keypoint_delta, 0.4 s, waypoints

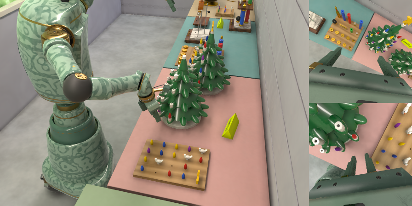R 4 790 983, 29 95 13, 39 1 -92, 26. L 100 497 1592, 50 87 -1, 0 -1 -100, 110. Base. Camera 901, 0 59 81, 100 1 0

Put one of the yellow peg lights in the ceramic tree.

R563535372528501470486501463 L500500500 B500500500
